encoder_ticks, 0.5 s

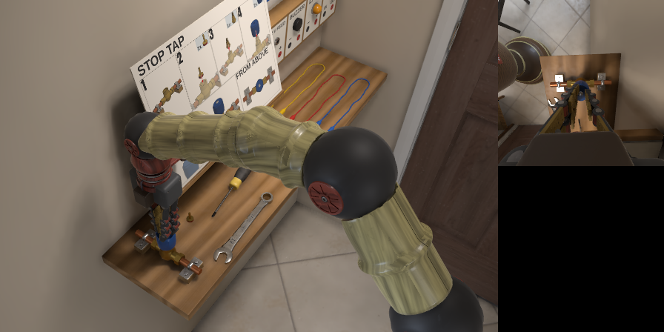R joints 17 14 21 87 -1 58 -95, 597 -181 118, 0 -2 -100, 98 -21 0, 17. Torso joints 117. Camera 206 371 1040, 23 -63 -74, -93 -37 3
2246,2203,2285,3034,2038,2712,969,17,117

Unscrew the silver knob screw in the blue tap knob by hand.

2246,2200,2289,3034,2038,2711,1660,17,117
